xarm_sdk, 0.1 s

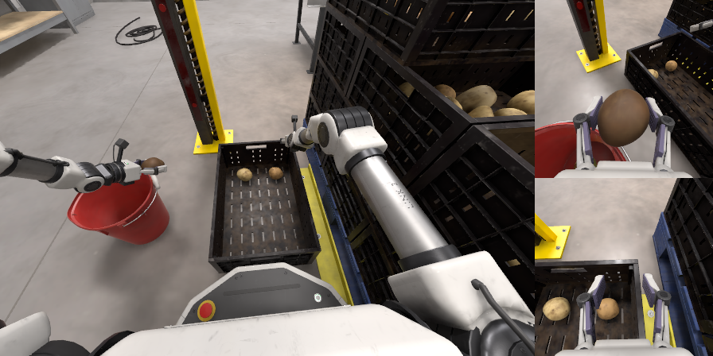R 834 -183 249, 76 0 -65, 0 -100 1, 60. L 648 369 330, 68 -46 -58, -54 -84 3, 66. Camera 129 -6 878, 61 -6 -79, -9 -100 0
right.set_servo_cartesian([833.8, -182.5, 248.6, 179.5, -49.8, 0.6])
right.set_gripper_position(529)
left.set_servo_cartesian([647.7, 368.7, 330.4, 176.6, -54.7, -30.0])
left.set_gripper_position(583)

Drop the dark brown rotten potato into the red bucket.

right.set_servo_cartesian([833.8, -182.7, 248.5, 179.6, -49.8, 0.5])
left.set_servo_cartesian([630.5, 437.1, 326.0, 176.3, -55.8, -25.8])
left.set_gripper_position(496)
